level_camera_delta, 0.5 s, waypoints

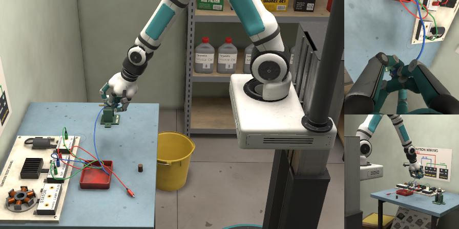R -201 966 1436, -43 90 7, -57 -33 75, 9, tips 0 -5 135, -16 5 114, 6 13 134, -8 15 135, 21 8 90. Base. Camera 1145, 1 57 82, 100 -1 0

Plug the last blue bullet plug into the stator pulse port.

R422512389482536551491t500516485i494502489m496489492r506487491l500499505 B500500500
